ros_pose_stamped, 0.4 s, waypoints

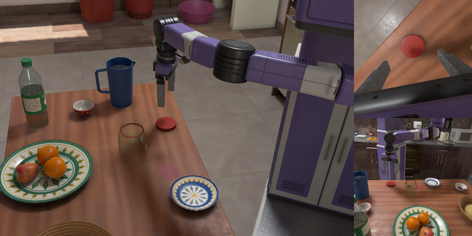R 150 -651 138, 0 1 -100, 100 5 0, 104. Camera 1371 -189 964, -77 -26 -58, -34 94 3
pose: {position: {x: 0.1504, y: -0.6513, z: 0.1377}, orientation: {x: -0.688, y: -0.726, z: -0.002, w: 0.002}}
gripper: {position: 0.1040}

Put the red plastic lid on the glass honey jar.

pose: {position: {x: 0.1494, y: -0.6496, z: 0.0407}, orientation: {x: -0.559, y: -0.829, z: 0.001, w: 0.001}}
